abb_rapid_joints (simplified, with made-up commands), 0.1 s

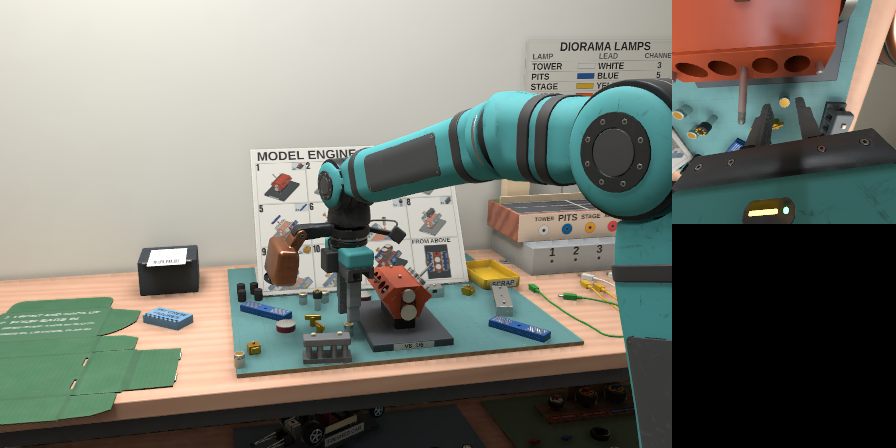R joints -39 10 97 0 73 -81, 600 430 55, 0 0 -100, -87 -49 0, 32. Camera -433 289 473, 96 15 -24, 15 -99 -1
MoveAbsJ [-38.6,10.0,96.9,0.1,72.7,-80.9], v10, fine, tool0;
g_MoveTo 32.2;

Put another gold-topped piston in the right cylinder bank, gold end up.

MoveAbsJ [-38.6,10.2,98.0,0.1,71.3,-80.8], v50, fine, tool0;
